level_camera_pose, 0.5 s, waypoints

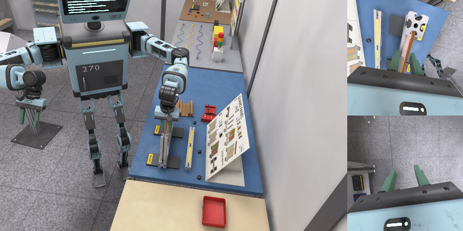R -610 814 906, -18 88 -44, -98 -21 -2, 48. L 18 853 953, 0 100 -1, -99 0 11, 26. Base. Camera 1043, 4 63 78, 100 -6 0
R348703477482588456402479498048 L504713488500600499401500511026 B500500500

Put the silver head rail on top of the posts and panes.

L504711488501600500401501511031
